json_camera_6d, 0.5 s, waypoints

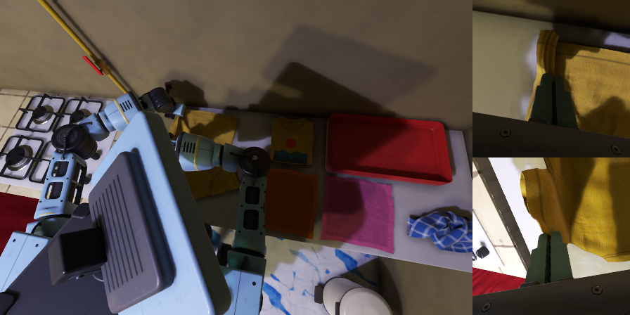R -326 22 873, -36 22 90, 90 33 28, 3. L -267 -206 1014, 7 3 100, 97 22 -8, 2. Base. Camera 898, -11 -35 -93
{"right": {"position": [-0.326, 0.022, 0.873], "rotation": [0.240, -0.916, 0.321, 0.900, 0.334, 0.281], "gripper": 0.003}, "left": {"position": [-0.267, -0.206, 1.014], "rotation": [0.223, -0.975, 0.017, 0.972, 0.221, -0.079], "gripper": 0.002}, "base": [0.000, 0.000, 0.000]}

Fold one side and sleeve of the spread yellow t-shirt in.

{"right": {"position": [-0.310, 0.026, 0.873], "rotation": [0.241, -0.916, 0.322, 0.887, 0.342, 0.311], "gripper": 0.003}, "left": {"position": [-0.259, -0.205, 1.012], "rotation": [0.242, -0.970, 0.014, 0.970, 0.242, -0.014], "gripper": 0.003}, "base": [0.000, 0.000, 0.000]}
